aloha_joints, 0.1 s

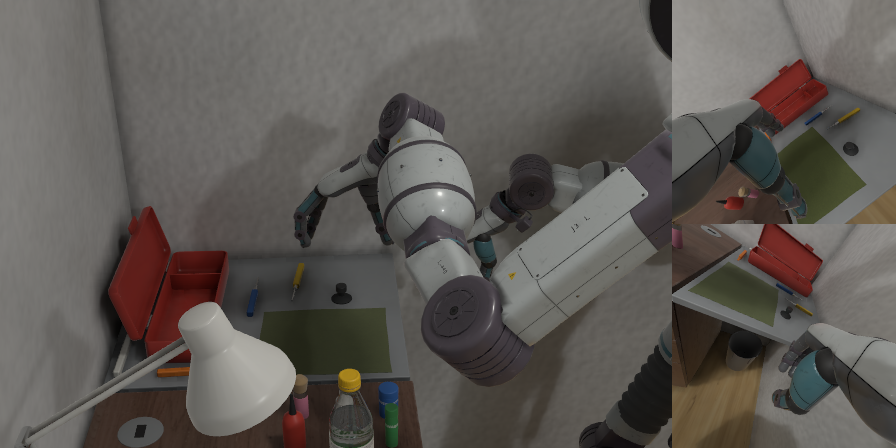R joints -19 8 5 129 4 -67 9, 383 -270 34, -1 0 -100, 99 -12 0, 34, tips 22 31 153, 30 85 154, 6 85 154. L joints 54 17 -67 109 16 -98 70, 590 -115 220, 0 0 -100, -100 0 0, 119, tips 21 13 152, 30 -130 154, 6 -130 154. Torso joints 568. Base. Camera 367 1370 1043, 14 -87 -47, -99 -14 -4
[0.950, 0.292, -1.176, 1.907, 0.286, -1.704, 1.215, 1.00, 0.021, 0.013, 0.152, 0.030, -0.130, 0.154, 0.006, -0.130, 0.154, -0.333, 0.144, 0.082, 2.254, 0.070, -1.173, 0.155, 0.28, 0.022, 0.031, 0.153, 0.030, 0.085, 0.154, 0.006, 0.085, 0.154, 0.568, 0.000, 0.000, 0.000]

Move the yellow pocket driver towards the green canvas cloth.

[0.950, 0.292, -1.176, 1.908, 0.286, -1.703, 1.216, 1.00, 0.021, 0.013, 0.152, 0.030, -0.130, 0.154, 0.006, -0.130, 0.154, -0.318, 0.125, 0.029, 2.255, 0.035, -1.182, 0.148, 0.29, 0.022, 0.031, 0.154, 0.030, 0.085, 0.155, 0.006, 0.085, 0.155, 0.568, 0.004, -0.012, -0.037]
